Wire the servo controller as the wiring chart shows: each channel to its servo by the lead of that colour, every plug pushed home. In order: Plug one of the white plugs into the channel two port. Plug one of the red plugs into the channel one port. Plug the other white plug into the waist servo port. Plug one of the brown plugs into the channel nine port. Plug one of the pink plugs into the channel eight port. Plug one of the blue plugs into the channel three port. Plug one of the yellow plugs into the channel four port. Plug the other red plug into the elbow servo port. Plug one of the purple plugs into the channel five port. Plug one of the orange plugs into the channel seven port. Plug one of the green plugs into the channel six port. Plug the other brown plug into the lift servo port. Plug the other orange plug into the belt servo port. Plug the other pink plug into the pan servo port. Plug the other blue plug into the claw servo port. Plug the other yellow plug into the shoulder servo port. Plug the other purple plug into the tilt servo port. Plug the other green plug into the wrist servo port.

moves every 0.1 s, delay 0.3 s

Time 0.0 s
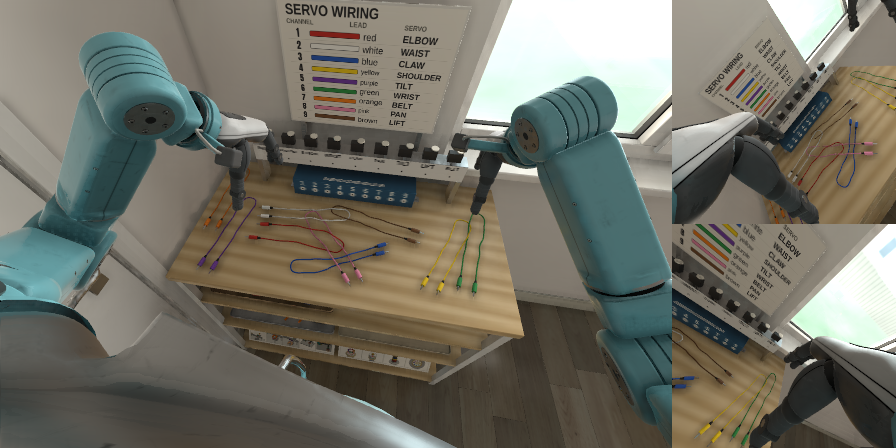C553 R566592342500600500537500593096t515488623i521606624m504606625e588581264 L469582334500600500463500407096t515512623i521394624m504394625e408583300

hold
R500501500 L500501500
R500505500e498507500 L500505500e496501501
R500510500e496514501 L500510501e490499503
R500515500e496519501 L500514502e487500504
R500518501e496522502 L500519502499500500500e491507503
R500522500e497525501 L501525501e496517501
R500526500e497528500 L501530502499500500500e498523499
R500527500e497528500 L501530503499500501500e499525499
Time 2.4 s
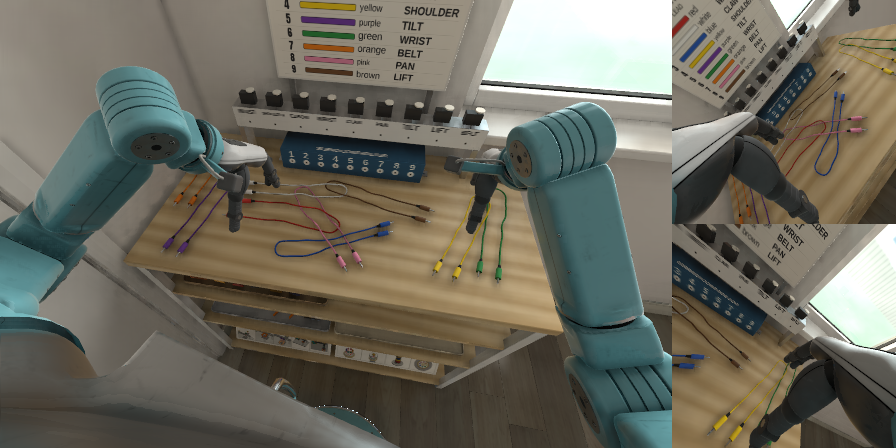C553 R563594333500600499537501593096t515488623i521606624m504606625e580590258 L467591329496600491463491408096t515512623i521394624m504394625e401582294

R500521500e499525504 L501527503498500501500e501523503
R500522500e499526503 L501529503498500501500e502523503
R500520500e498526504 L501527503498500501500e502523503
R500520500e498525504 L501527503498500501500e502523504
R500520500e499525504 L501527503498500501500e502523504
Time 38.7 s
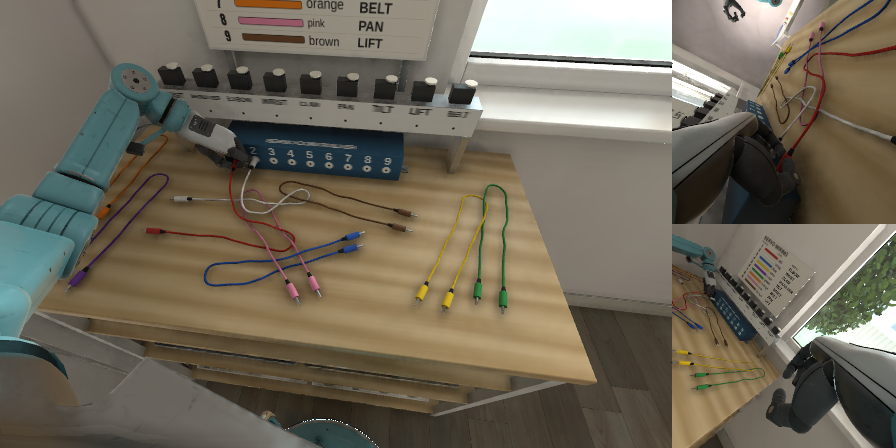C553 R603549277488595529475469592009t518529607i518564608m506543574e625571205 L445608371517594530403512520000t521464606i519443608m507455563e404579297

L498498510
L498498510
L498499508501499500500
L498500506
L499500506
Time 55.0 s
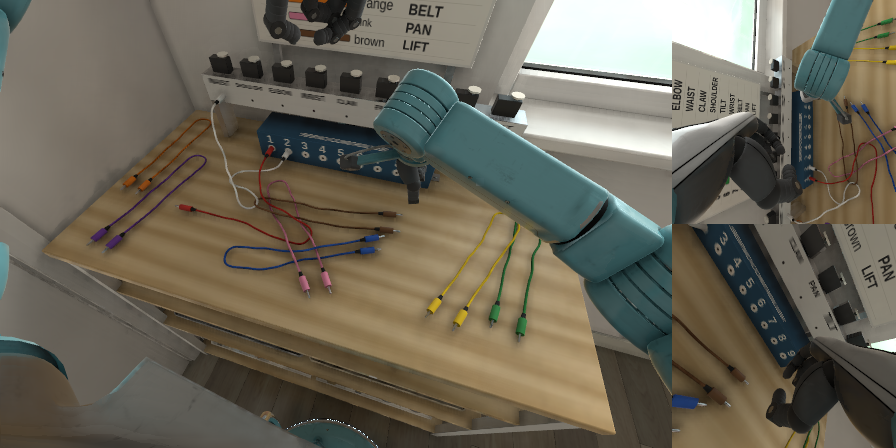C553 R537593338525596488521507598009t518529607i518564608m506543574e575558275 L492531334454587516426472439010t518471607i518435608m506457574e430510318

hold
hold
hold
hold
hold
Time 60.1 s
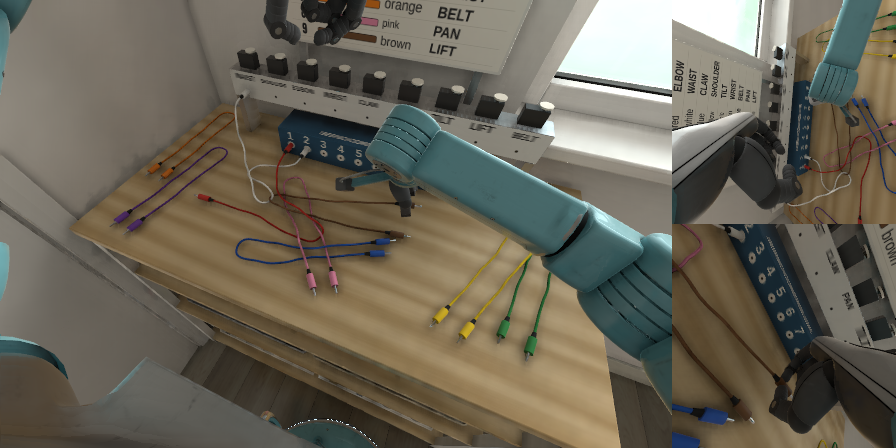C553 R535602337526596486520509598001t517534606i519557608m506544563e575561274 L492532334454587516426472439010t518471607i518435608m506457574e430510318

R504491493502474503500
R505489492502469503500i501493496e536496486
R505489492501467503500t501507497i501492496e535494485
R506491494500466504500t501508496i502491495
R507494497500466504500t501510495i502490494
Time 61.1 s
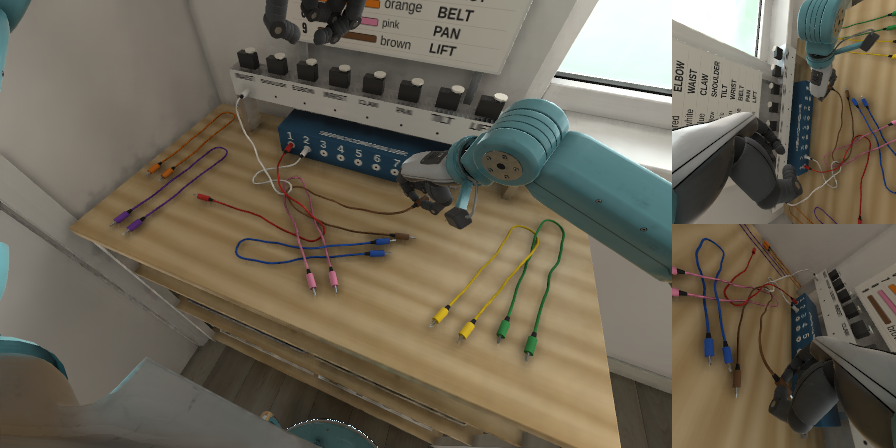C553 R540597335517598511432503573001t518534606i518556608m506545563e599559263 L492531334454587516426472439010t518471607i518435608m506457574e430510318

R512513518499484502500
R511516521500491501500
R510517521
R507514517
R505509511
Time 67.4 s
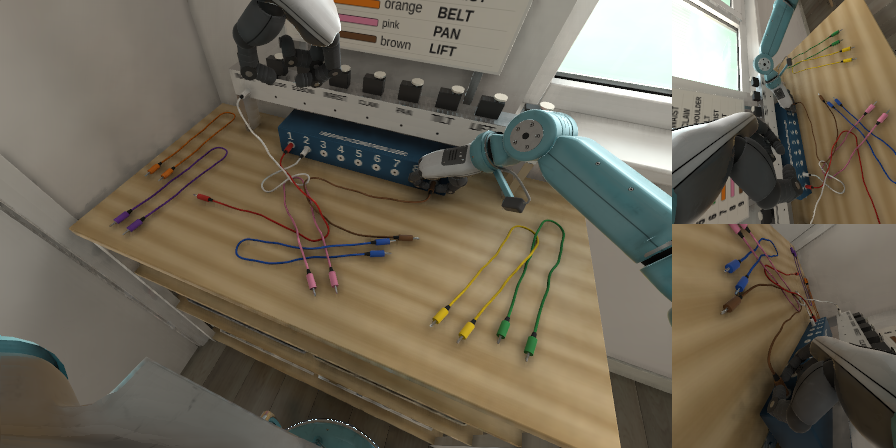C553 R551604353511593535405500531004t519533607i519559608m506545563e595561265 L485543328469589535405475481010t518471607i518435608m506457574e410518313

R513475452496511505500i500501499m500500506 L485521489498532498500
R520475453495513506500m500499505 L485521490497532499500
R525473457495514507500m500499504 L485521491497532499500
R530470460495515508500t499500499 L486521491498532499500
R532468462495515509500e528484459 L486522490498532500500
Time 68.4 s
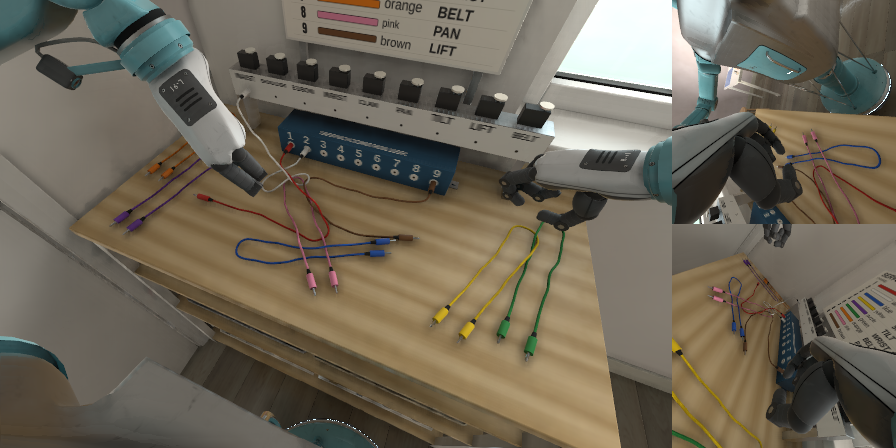C553 R573574311502598521430486570010t517529606i518565607m506544574e628551228 L471566317520592532447482583010t518471607i518435608m506457574e389536300

R533468463499515510500 L486522491498533502500
R533468463500515509500 L486521491498532502500
R532469463500515509500 L486521491498532502500
R529476464500513508500 L486521491499532502500e507504507
R526483468501510506500 L486521491499532503500e507503507
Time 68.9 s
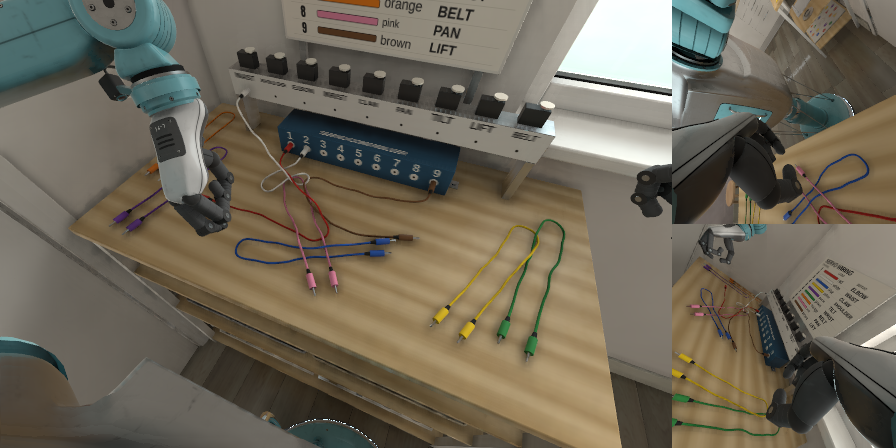C553 R590557291491597520455478587010t517529606i518565607m506544574e632541199 L464577311532594512504486599010t518471607i518435608m506457574e390539301

R519490477501507504500 L486521491499532503500
R511496486500504503500 L485520490499532503500
R505500494 L483517490500531503500
R502500498 L482513489500528502500
L485508490500521502500
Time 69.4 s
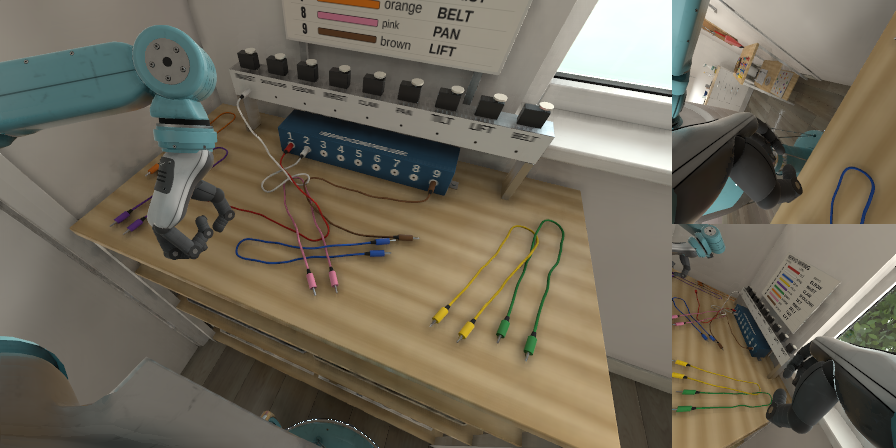C553 R602549277485596524472473592010t517529606i518565607m506544574e628533178 L457588306531595493554489583010t518471607i518435608m506457574e393542304

L489504492500514502500
L494502496500507501500
hold
hold
hold
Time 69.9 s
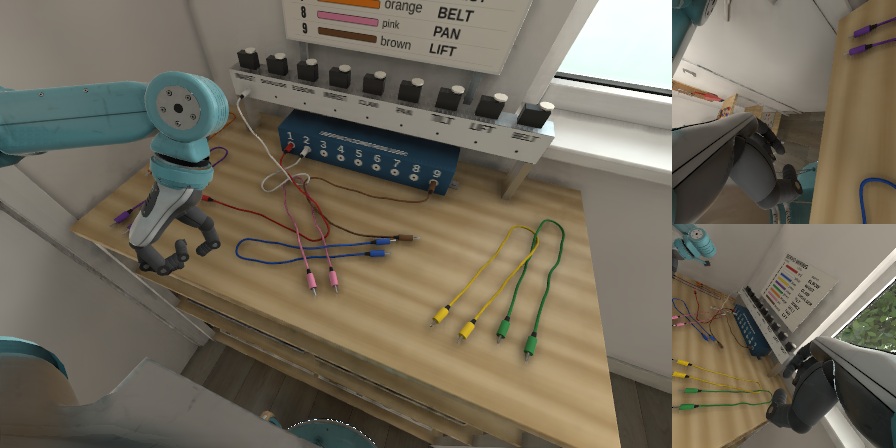C553 R602549276484596523473473592010t517529606i518565607m506544574e627532175 L449593300522596482583491555010t518471607i518435608m506457574e394544304

B500498495
B501492482
B502484465
B502478450
B502474442
B503474443
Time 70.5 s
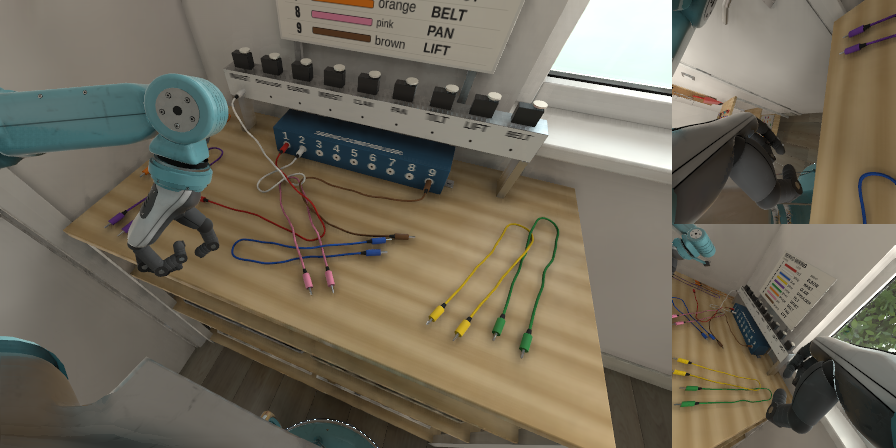C553 R602549276485596523473473592010t517529606i518565607m506544574e628532173 L449593300522596482583491555010t518471607i518435608m506457574e397544305

B503478450
B502484463
B501491480
hold
hold
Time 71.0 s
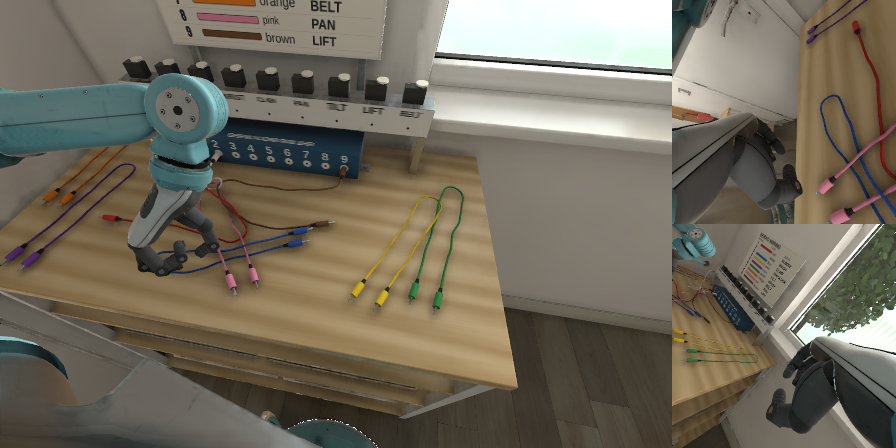C553 R602549276484596524473473592010t517529606i518565607m506544574e626531174 L449593300522596481583492555010t518471607i518435608m506457574e395544305

hold
hold
hold
hold
L500501500
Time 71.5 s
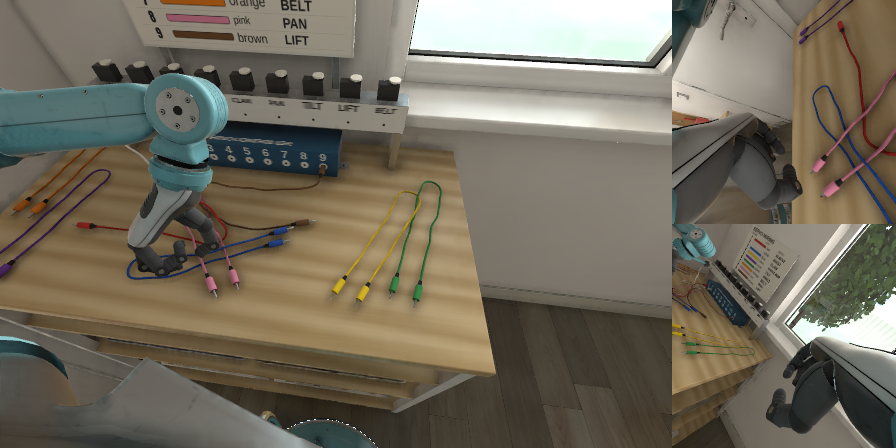C553 R602549276484596523473473592010t517529606i518565607m506544574e627532175 L449593300522596482583491555010t518471607i518435608m506457574e394544304

L500506500
L500514500
L500522501
L500528501
L500529500
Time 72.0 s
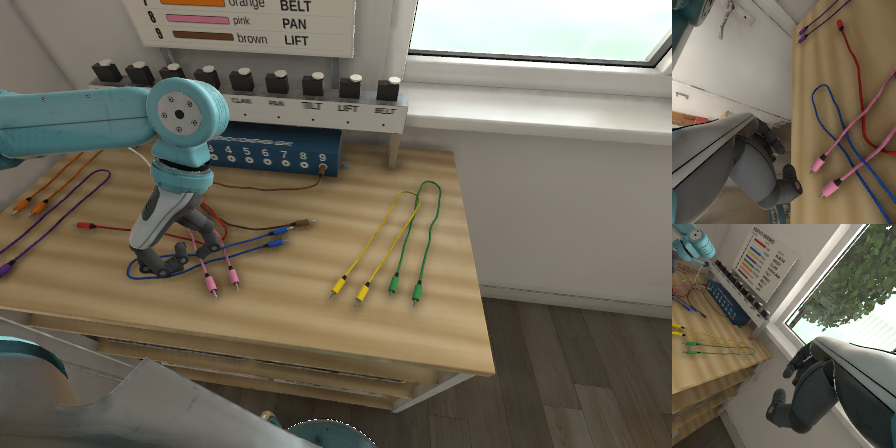C553 R602549276484596523473473592010t517529606i518565607m506544574e627532175 L449596300522596482583491555010t518471607i518435608m506457574e394545304

L499527500
L499522500
L500516500
L500511500
L500507500
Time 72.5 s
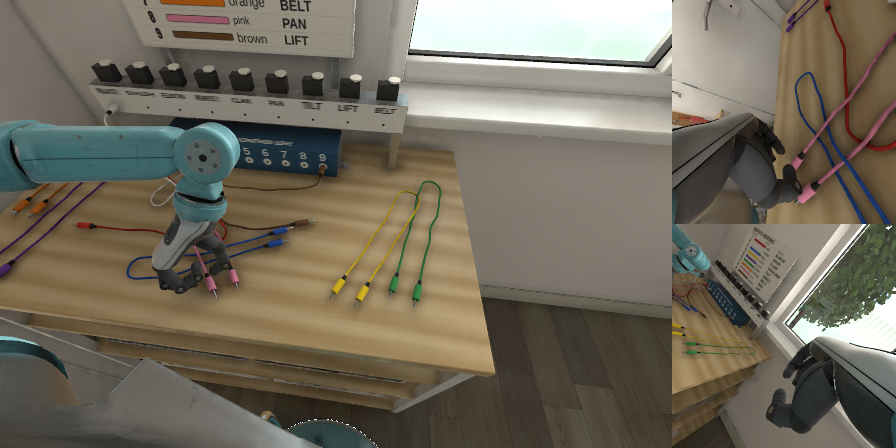C553 R602549276484596523473473592010t517529606i518565607m506544574e627532175 L449610300522596481583491555010t518471607i518435608m506457574e394550303

L500504500
hold
hold
hold
Lt500500499
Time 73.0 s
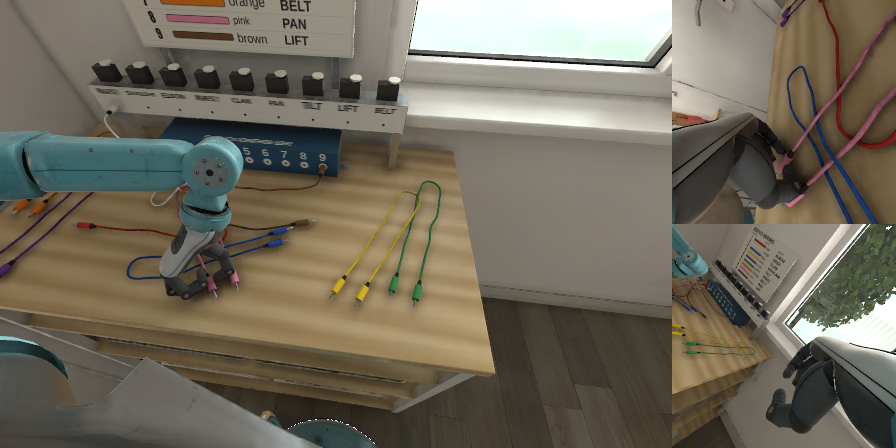C553 R602549276484596523473473592010t517529606i518565607m506544574e627532175 L449613300522596482583491555010t518471607i518435608m506457574e394551304

hold
hold
L500501501t500495500i500505500
hold
L500501501i500505500
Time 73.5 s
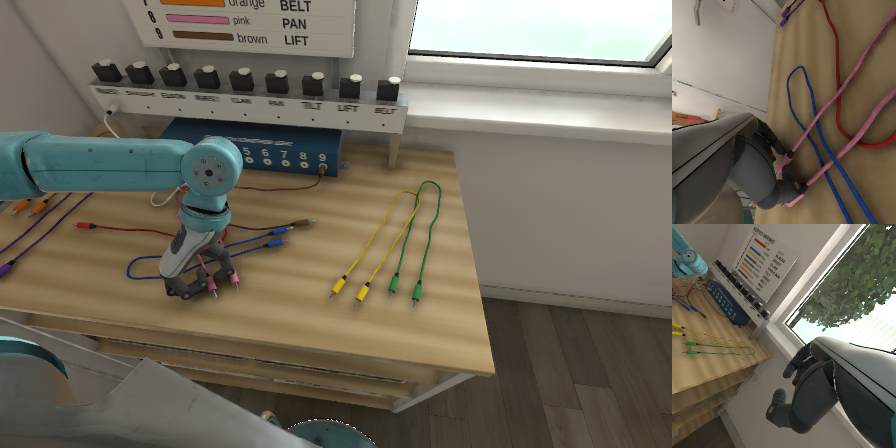C553 R602549276484596523473473592010t517529606i518565607m506544574e627532175 L449613300523596482583491555010t518471606i518435608m506457574e394551303

L499501501i501505500
Li501505500
Lt501499501i501505500
Lt501501500i500502499
L501500501t501495497i501505497m500500498
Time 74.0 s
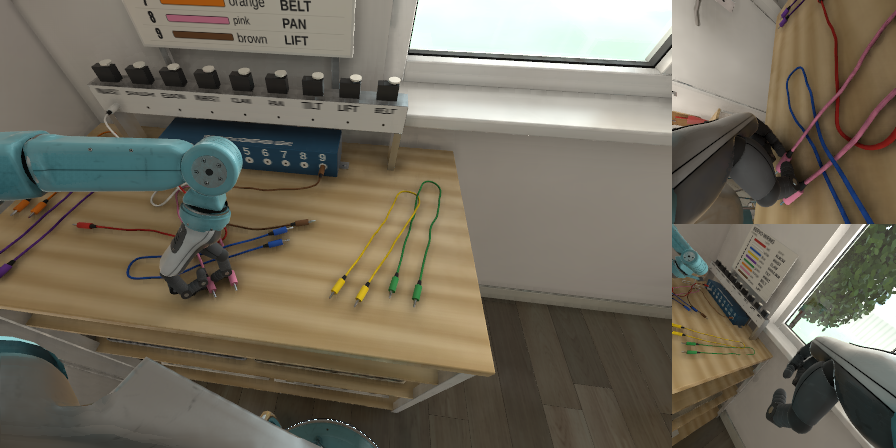C553 R602549276484596523473473592010t517529606i518565607m506544574e627532175 L448613301522596482583491555002t517466606i519442608m506457574e394551303

L501496501t501490494i502509494m500500497
L500489500t501488494i502510494m500500497
L500482499t501492496i501509496m500500497
L500478500t500495498i500506497m500500497
L500481500m500500497
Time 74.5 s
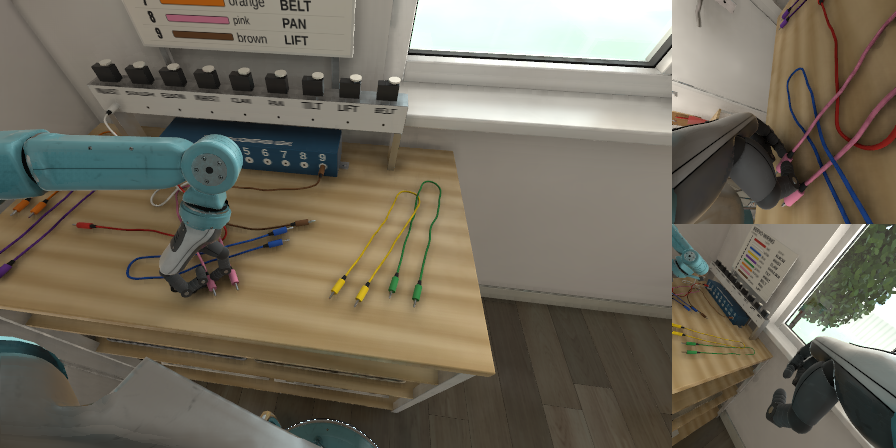C553 R602549276484596523473473592010t517529606i518565607m506544574e627532175 L448612301522596482583491555000t518466606i520443608m506457572e394551303

L500486500m500500497
L500493500m500500497
L500497500
Lm500500497
hold
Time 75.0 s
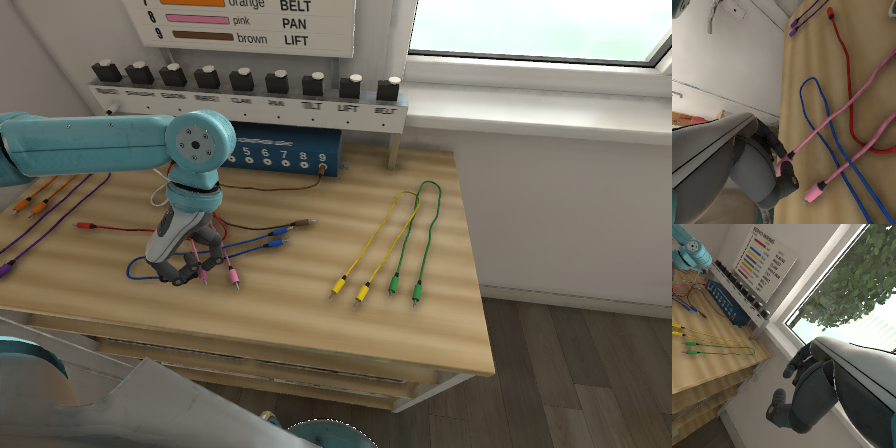C553 R602549276484596523473473592010t517529606i518565607m506544574e627532175 L448603301522596482583491555000t518466606i519444608m506457567e394548303

hold
Lm500499499
L500500501500499500500
L502499504500494501500
L506498507500488501500
L510496512500480502500e504496504
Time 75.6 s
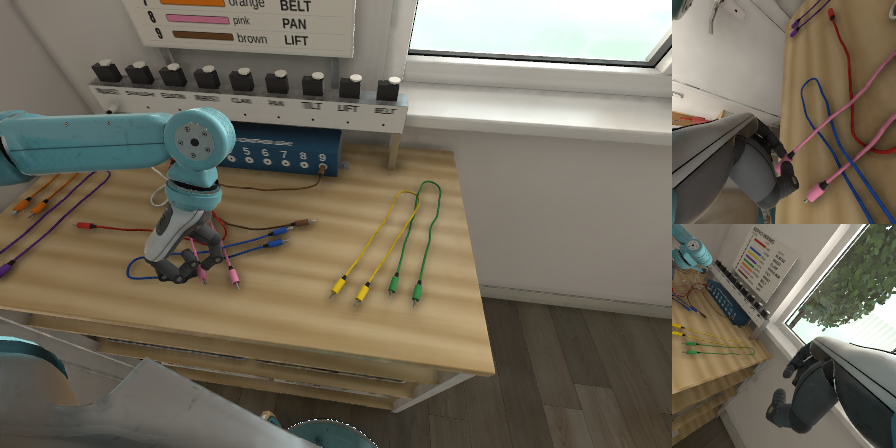C553 R602549276484596523473473592010t517529606i518565607m506544574e627532175 L448602301522596482583491555001t518466606i519444608m506456563e394548303

L513495517500473503500
L516494521499468504500
L517493522499466504500t501493496i502507496
L516493522499466503500t501492496i502508496
L516493521499466503500t501491495i502509494
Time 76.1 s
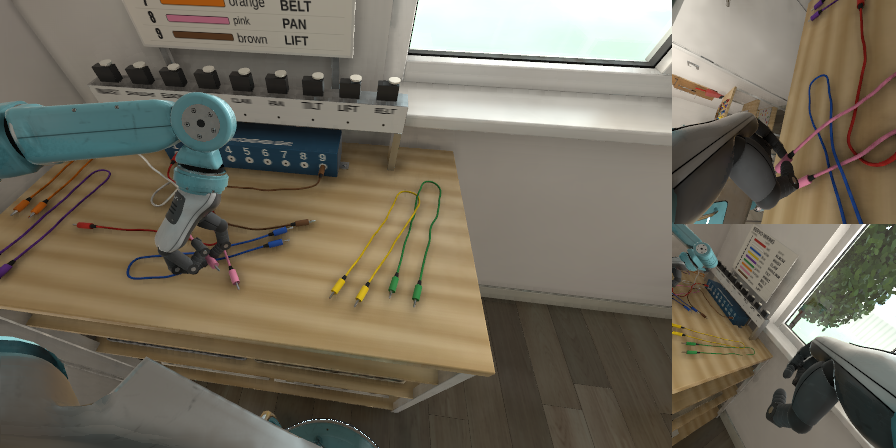C553 R602549276484596523473473592010t517529606i518565607m506544574e627532175 L452601306523597488564494576001t518466606i519444608m506456563e395547305

L516493522498466503500t500495498i500506497m500499499
L516494523497466502500
L517495523497466502500e502497502
L517497523497466502500t501494497i501506496e500495501
L517499524497466501500t501493496i501507495
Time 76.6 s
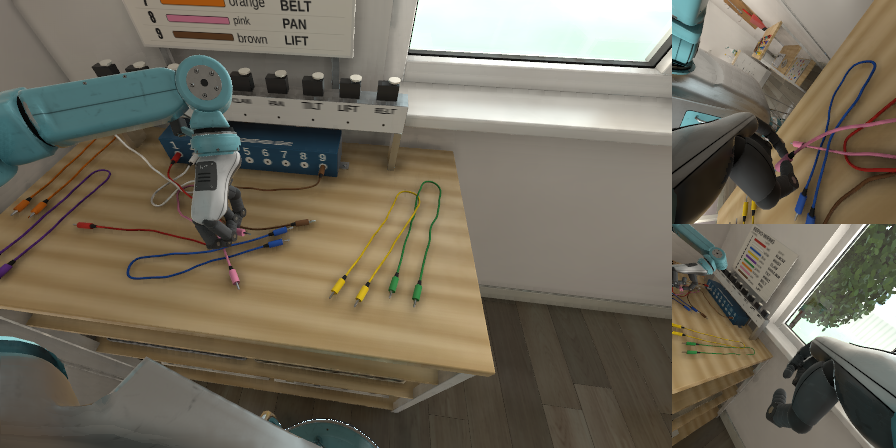C553 R602549276484596523473473592010t517529606i518565607m506544574e627532175 L462597320520598500501500600001t517465606i519444608m506455563e398547307

L516501524497466501500t502492496i502509495
L516502524497467500500t502490495i502510494
L517503525497467500500t502489494i503511493
L517504525496466499500t501488494i502512493
L516504524496466499500t501488494
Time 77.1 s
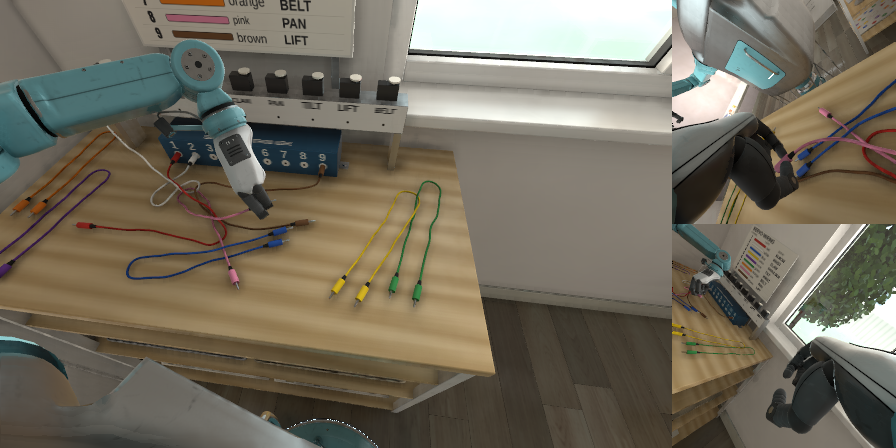C553 R602549276484596523473473592010t517529606i518565607m506544574e627532175 L470596333515599505441505581001t517465606i519444608m506455562e398546308

L515504524497467498500t502487494i496511493
L515505525498470498500e500498500
L512508526499477498500
L510512526499484499500
L507517525500492499500
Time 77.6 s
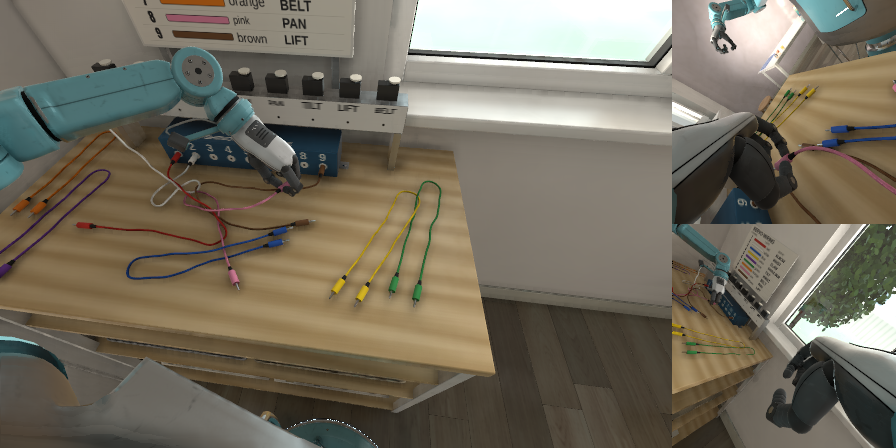C553 R602549276484596523473473592010t517529606i518565607m506544574e627531175 L479598346513599506406511532000t516464606i520444608m506455562e398547308

L504518523501497500500
L502514517
L501508511
L501504506
Lt503492496i501509494
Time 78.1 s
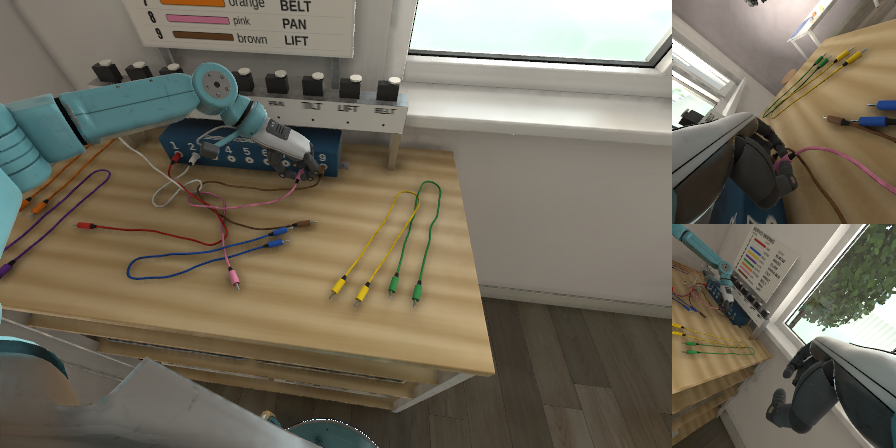C553 R602549276485596523473473592010t517529606i518565607m506544574e627532175 L483606359513599507401512511000t516464606i520444609m506455562e405551312

Lt503495497i500506496
hold
Lt502494498
Li501506497
hold
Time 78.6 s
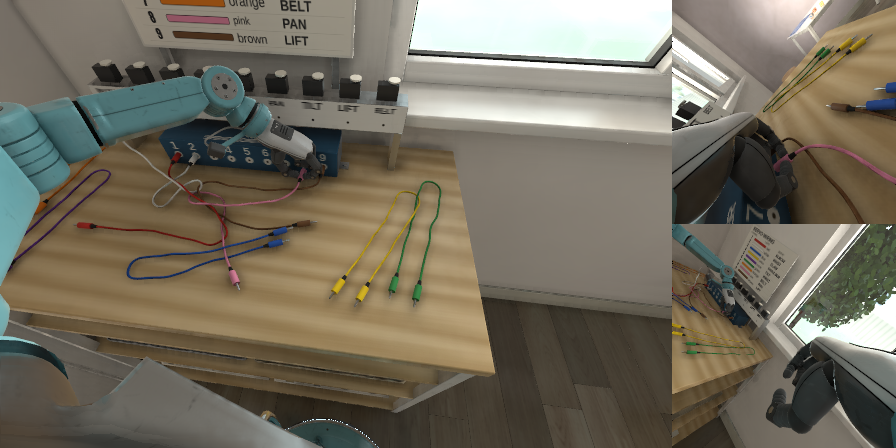C553 R602549276484596523473473592010t517529606i518565607m506544574e627532175 L483607362513599508401512512001t518465606i519444608m506455562e406552312

hold
hold
hold
hold
hold
hold
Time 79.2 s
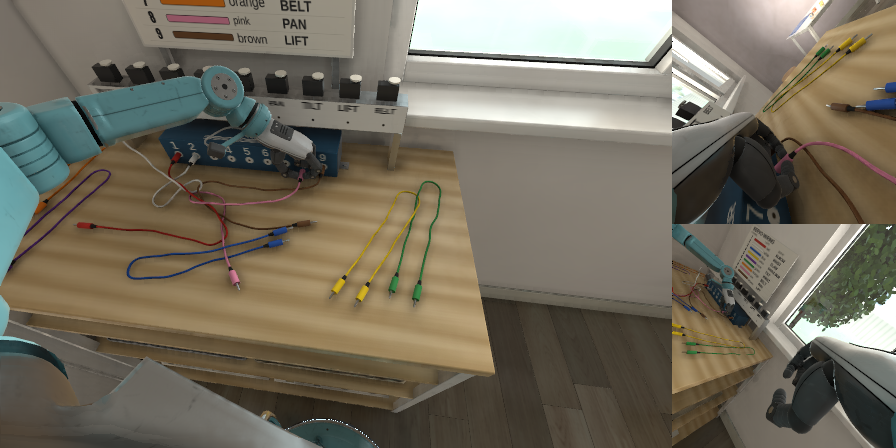C553 R602549276484596523473473592010t517529606i518565607m506544574e627532175 L483607362513599508401512512001t518465607i519444608m506455562e406552312

hold
L500501502
L500501504
L500501505
L500500505
L500501504502500500500
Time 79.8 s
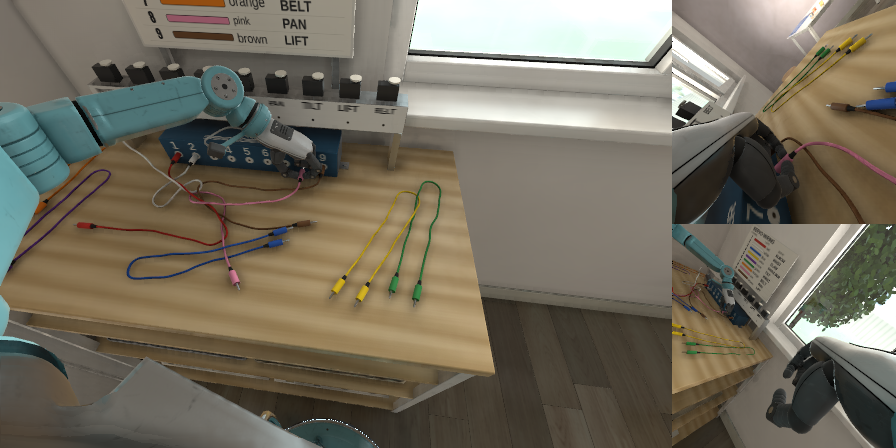C553 R602549276484596523473473592010t517529606i518565607m506544574e627532175 L483607362513599508401512512001t518465607i518444608m506455562e407552313

L501501503505500499500
L500500502t501493496
L500500502503500499500
Li501507496
Lt501492496i502508495
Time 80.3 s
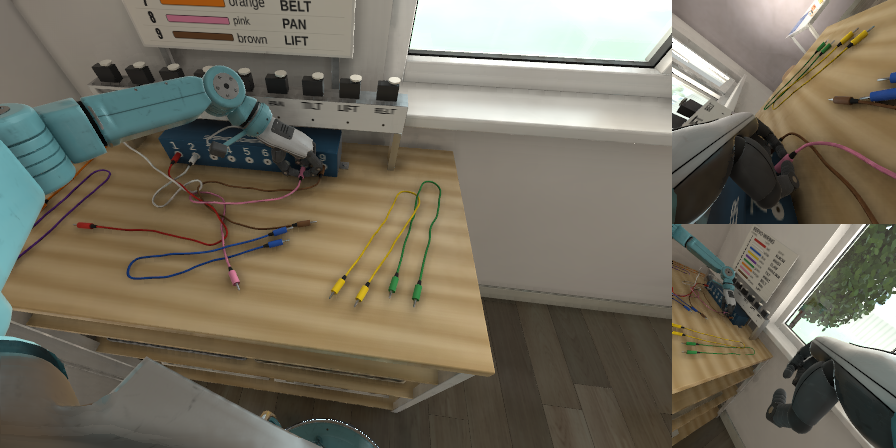C553 R602549276484596523473473592010t517529606i518565607m506544574e627532175 L483608364514598511402512512001t518465607i518444609m506455562e407553312

Lt500490495i502509494
Lt500489494i502511493
L499499501501499500500t500490495i501510494
L499499501508499499500t501486493i503513492
L499498501514499498500t502484491i504515490
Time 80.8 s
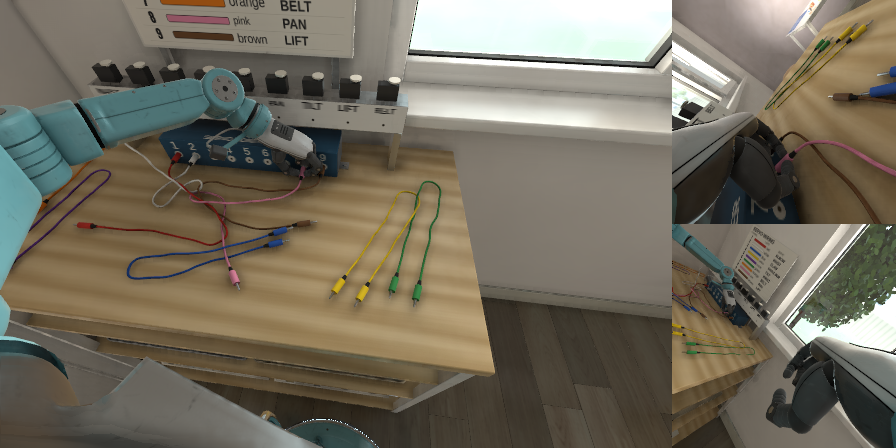C553 R602549276484596523473473592010t517529606i518565607m506544574e627532175 L483608365514598513402513513001t519465606i519444608m506455562e406553312

L500497502513499498500t502482489i504517488
L500497504507500499500t502480487i504519486
L499498506t502479486i505520485
L499498508
L499498509
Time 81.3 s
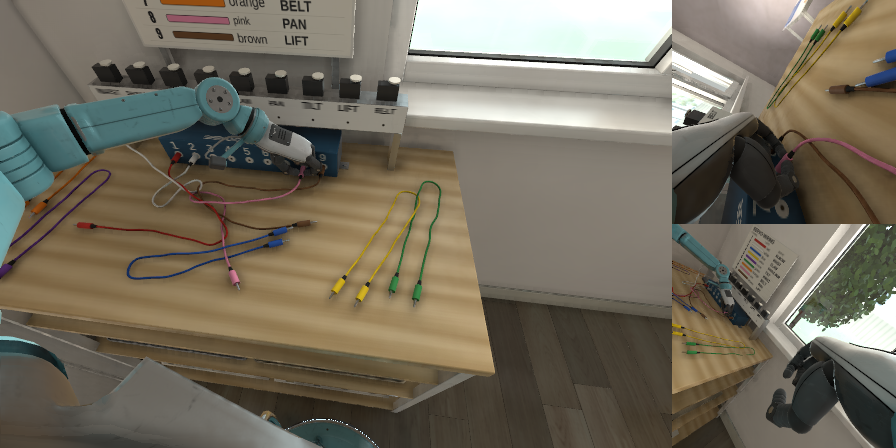C553 R602549276484596523473473592010t517529606i518565607m506544574e627532175 L483607365516595528402512513001t518465607i518444609m506455562e402552309

L499498510
L499498510
L499499508
hold
hold
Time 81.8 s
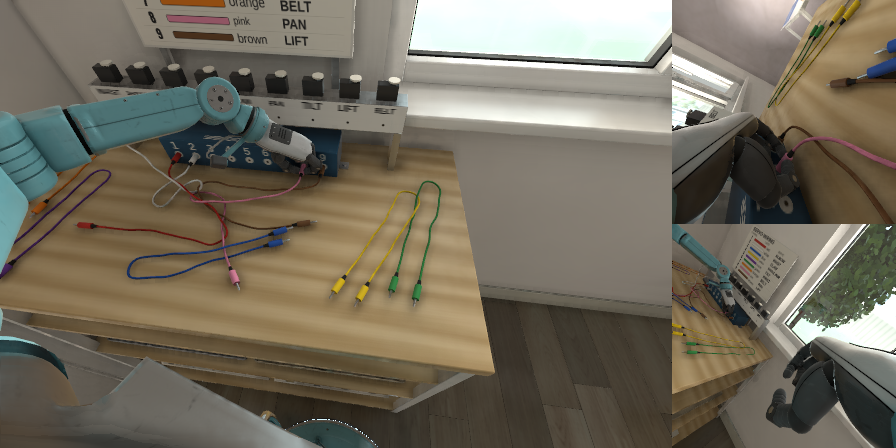C553 R602549276484596524473473592010t517529606i518565607m506544574e627532176 L483608368516595528402512514000t519465606i519444609m506455562e403553310

L499500503t500484491i503516490
L500500501500500500500t500494497i501506497
L500500500t500501500i500499500
L500499500
L500495497500501500500t500502500i499498500e497494500
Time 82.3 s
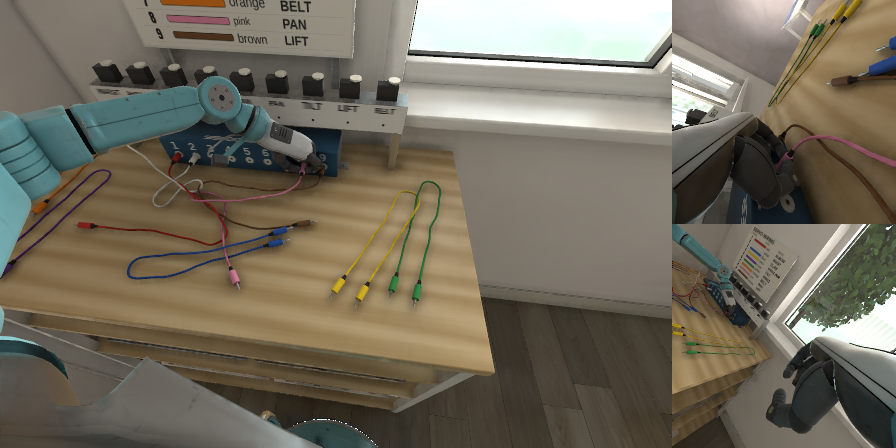C553 R602549276484596523473473592010t517529606i518565607m506544574e627532176 L483607368516594529402512514000t519464606i519444609m506455562e403553310

L499488491500503500500t500503501i499498500
L497481479499508500500t500506500i499493500m500501502
L495477469499514501500t499505500i499493499m500501506
L493480462499521501500t499502499
L492485459499527501500i500498499m500500506
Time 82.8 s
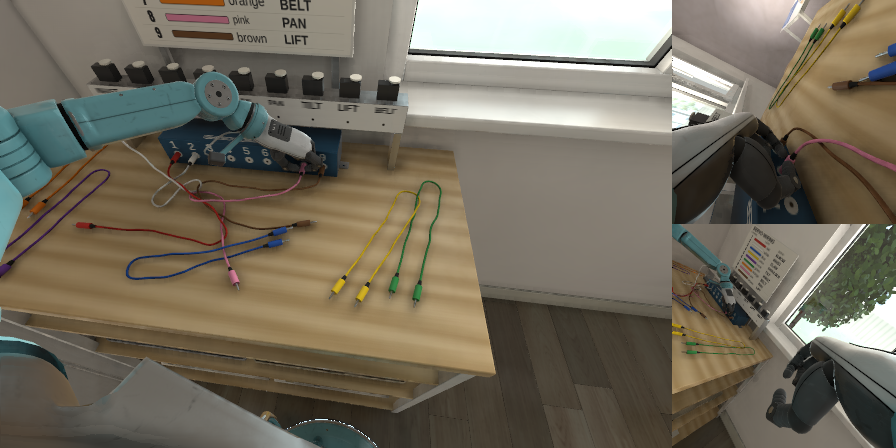C553 R602549276484596523473473592010t517529606i518565607m506544574e627531175 L483603364517594528402512518005t519468607i518441609m506455562e401550309

L491492461499530501500m500500506
L490496465499530502500t499500500
L490501469499529502500m500501504e503498502
L491506472500528501500m500500502
L492511476500525501500
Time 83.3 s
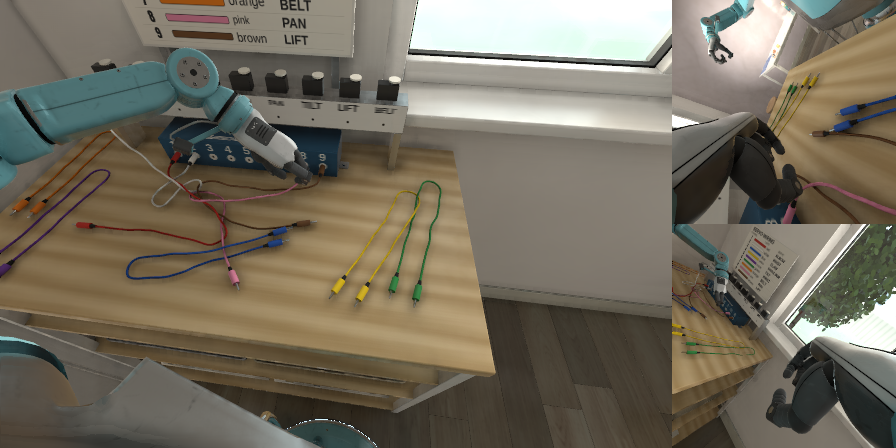C553 R602549276484596523473473592010t517529606i518565607m506544574e627532175 L480596346524595520416511553010t518471606i518435608m506456570e397548306

L493516478499521502500i500501500
L496514484499514501500
L498510490500508500500
L499506495500504501500
L499503498500502501500
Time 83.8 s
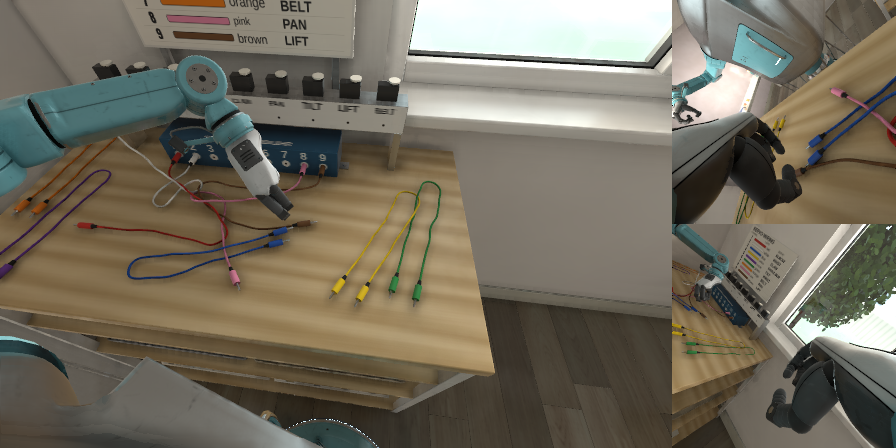C553 R602549276484596523473473592010t517529606i518565607m506544574e627532175 L475601331528596506451509587010t517471606i518435608m506456574e399550307

hold
hold
hold
L499503495501504500500
L498506490503508501500
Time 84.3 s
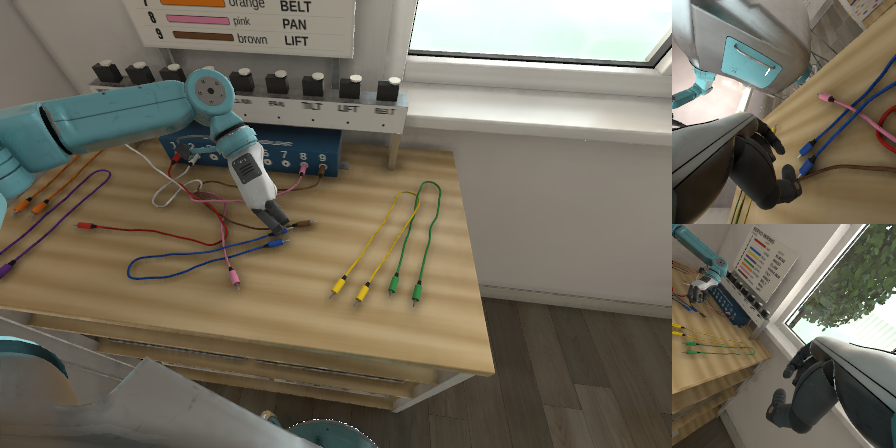C553 R602549276484596523473473592010t517529606i518565607m506544574e627532175 L475603329528596505456508589010t517471606i518435608m506456574e399551307

L496511484504511502500
L495513482505513502500
L496514486504511501500
L498514492502506501500
L500511495501504500500
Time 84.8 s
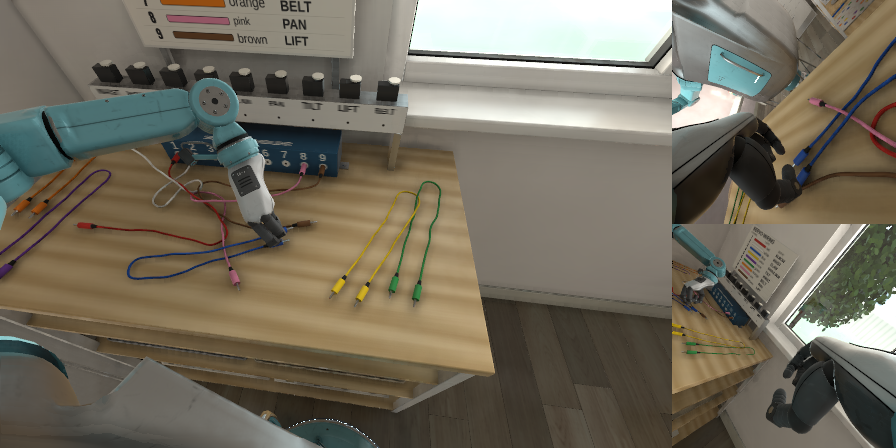C553 R602549276484596523473473592010t517529606i518565607m506544574e627532175 L474607323527596506470502595010t517471606i518435608m506456574e398552307

L501507494500504500500
L501503490500506500500
L502500487500509500500e504498504
L502498486500510500500
L502495489500508500500
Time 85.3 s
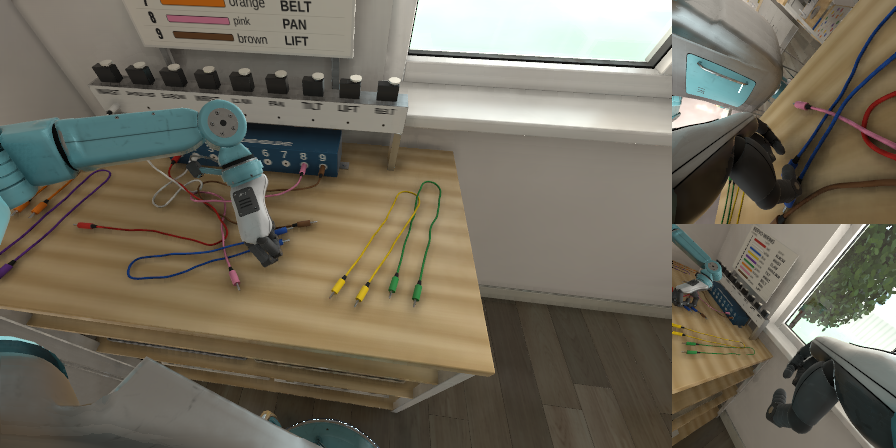C553 R602549276484596523473473592010t517529606i518565607m506544574e627532175 L473612319527596505480500598010t517471606i518435608m506456574e399553307

L501490496499503500500
L501486506498496500500
L502486521496485500500
L503489533495476499500
L502493532495477498500
